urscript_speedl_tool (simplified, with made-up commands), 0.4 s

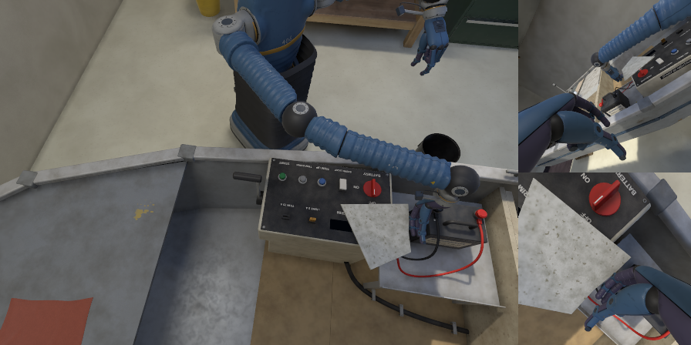R 503 913 182, -11 60 -79, 8 80 59, 35, tips 15 17 144, 23 66 142, 6 66 142, -11 67 137. L 545 743 739, 3 98 -17, -19 18 97, 24, tips 16 -14 144, 15 -72 142, 6 -34 81, -9 -32 70. Camera 1022, -2 91 41, 100 2 0

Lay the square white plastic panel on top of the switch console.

right: speedl(in_tool([0.097, -0.003, -0.004, -0.03, 0.00, 0.00]), a=5)
right: rq_move(179)
right: set_thumb([0.000, 0.000, 0.000])
right: set_index([0.000, 0.000, 0.000])
right: set_middle([0.000, 0.000, 0.000])
right: set_ring([0.000, 0.000, 0.000])
left: speedl(in_tool([0.000, 0.000, 0.000, 0.00, 0.00, 0.00]), a=5)
left: rq_move(200)
left: set_thumb([0.000, 0.000, 0.000])
left: set_index([0.000, 0.000, 0.000])
left: set_middle([0.000, 0.000, 0.000])
left: set_ring([0.000, 0.000, 0.000])
